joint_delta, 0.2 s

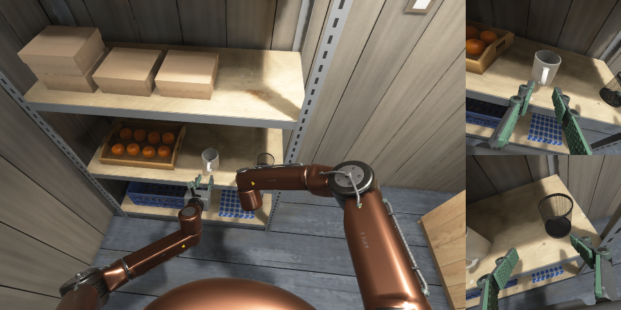R joints 89 22 -107 77 -147 58 -69, 726 -25 99, 74 -5 -67, -6 -100 0, 104. L joints 23 34 -51 94 -30 -50 82, 689 187 100, 89 0 -46, 0 -100 0, 40. Torso joints 308. Camera 147 8 1034, 59 6 -80, 10 -99 0

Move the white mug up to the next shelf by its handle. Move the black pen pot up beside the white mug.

R481446527392548559507500 L508494502479501512503500
